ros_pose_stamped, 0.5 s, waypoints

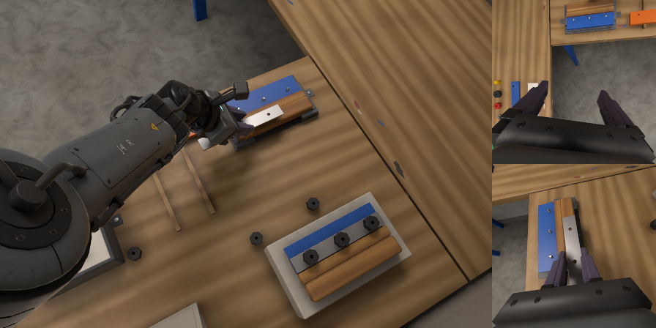R 402 -373 939, 64 1 -76, 2 -100 0, 28. L 530 -16 1107, 13 -39 -91, -96 18 -21, 94. Base. Camera 225 -660 1552, 21 30 -93, 89 -46 5
right_pose: {position: {x: 0.4016, y: -0.3727, z: 0.9386}, orientation: {x: -0.939, y: -0.008, z: -0.343, w: 0.003}}
right_gripper: {position: 0.0275}
left_pose: {position: {x: 0.5296, y: -0.0163, z: 1.1072}, orientation: {x: 0.608, y: -0.765, z: 0.198, w: 0.075}}
left_gripper: {position: 0.0940}
base: {forward: 0.0000, left: 0.0000, turn_left: 0.000}

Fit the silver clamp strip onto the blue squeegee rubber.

right_pose: {position: {x: 0.4845, y: -0.3182, z: 0.9340}, orientation: {x: -0.939, y: -0.003, z: -0.344, w: 0.001}}
right_gripper: {position: 0.0000}
left_pose: {position: {x: 0.5293, y: -0.0164, z: 1.1073}, orientation: {x: 0.608, y: -0.765, z: 0.198, w: 0.075}}
base: {forward: 0.0002, left: 0.0001, turn_left: 0.000}
